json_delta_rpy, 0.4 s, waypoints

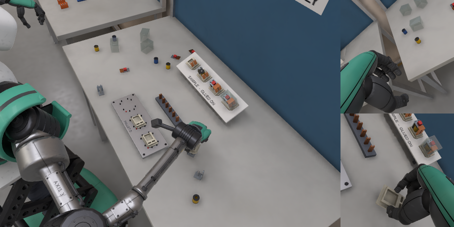R 398 -464 79, 0 0 -100, 96 26 0, 17, tips 15 23 125, 15 67 126, 7 45 62, -10 43 56, -22 42 51. L 377 412 186, 1 0 -100, -97 26 -1, 39, tips 15 -20 124, 21 -74 125, 4 -74 125, -12 -75 122, -28 -77 109. Base. Camera -35 -720 846, 49 40 -77, 65 -76 2

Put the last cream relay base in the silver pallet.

{"right": {"position": {"x": 26.3, "y": 147.2, "z": -3.8}, "rotation": {"roll": 0.5, "pitch": -0.3, "yaw": -16.1}, "grip": 0.02, "thumb": {"thumb_x": 1.0, "thumb_y": 15.1, "thumb_z": -3.7}, "index": {"index_x": 2.2, "index_y": -15.4, "index_z": -4.2}, "middle": {"middle_x": 0.0, "middle_y": 0.0, "middle_z": -0.1}, "ring": {"ring_x": -0.2, "ring_y": 0.2, "ring_z": -0.3}, "little": {"little_x": 0.4, "little_y": 0.1, "little_z": 0.1}}, "left": {"position": {"x": -0.2, "y": 0.4, "z": -0.1}, "thumb": {"thumb_x": 0.1, "thumb_y": 0.3, "thumb_z": 0.0}, "index": {"index_x": 0.0, "index_y": 0.0, "index_z": 0.1}, "middle": {"middle_x": 0.0, "middle_y": -0.6, "middle_z": 0.0}, "ring": {"ring_x": 0.0, "ring_y": -0.4, "ring_z": 0.0}, "little": {"little_x": 0.2, "little_y": -0.4, "little_z": 0.0}}, "base": {"forward": 0.0, "left": -0.2, "turn_left": 0.0}}
